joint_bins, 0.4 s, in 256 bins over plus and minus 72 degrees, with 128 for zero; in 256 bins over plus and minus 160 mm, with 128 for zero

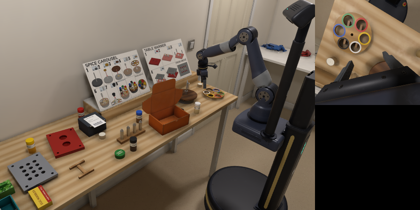R joints -4 38 81 -7 68 -38, 512 7 110, -12 -11 -99, -71 71 0, 90. Torso joints 519. Base. Camera -407 1464 902, 59 -63 -50, -71 -70 5

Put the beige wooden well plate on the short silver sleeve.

151 124 146 136 105 145 208 128 128 128 128
